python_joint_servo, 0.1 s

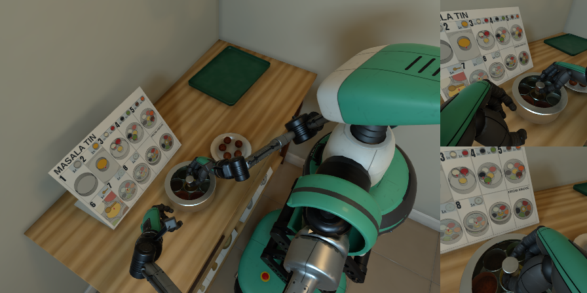R joints 36 4 -68 100 -16 -86 120, 460 138 84, 38 51 -77, 80 -61 -1, 14, tips 14 26 124, 15 65 125, 6 45 63, -10 43 56, -22 41 51. L joints 82 93 -96 107 137 -46 -23, 404 303 153, -23 -57 -79, -92 38 0, 21, tips 15 -22 124, 15 -72 125, 7 -44 74, -10 -41 66, -21 -39 59. Torso joints 300. Base. Camera 111 535 999, 29 -51 -81, -87 -50 0
right.servo_j([0.620, 0.069, -1.190, 1.742, -0.288, -1.499, 2.095])
right.gripper.move(0.014)
right.move_thumb(0.014, 0.026, 0.124)
right.move_index(0.015, 0.065, 0.125)
right.move_middle(0.006, 0.045, 0.063)
right.move_ring(-0.010, 0.043, 0.056)
right.move_little(-0.022, 0.041, 0.051)
left.servo_j([1.436, 1.617, -1.669, 1.860, 2.395, -0.810, -0.400])
left.gripper.move(0.021)
left.move_thumb(0.015, -0.022, 0.124)
left.move_index(0.015, -0.072, 0.125)
left.move_middle(0.007, -0.044, 0.074)
left.move_ring(-0.010, -0.041, 0.066)
left.move_little(-0.021, -0.039, 0.059)
torso.move(0.300)
base.move(0.000, 0.000, 0.000)

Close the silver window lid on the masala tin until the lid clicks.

right.servo_j([0.498, 0.015, -1.087, 1.750, -0.398, -1.463, 1.984])
right.gripper.move(0.000)
right.move_thumb(0.019, 0.046, 0.118)
right.move_index(0.019, 0.045, 0.118)
right.move_little(-0.021, 0.041, 0.052)
left.servo_j([1.435, 1.618, -1.670, 1.862, 2.395, -0.808, -0.401])
left.gripper.move(0.020)
left.move_thumb(0.015, -0.021, 0.124)
left.move_middle(0.007, -0.044, 0.073)
left.move_ring(-0.010, -0.041, 0.065)
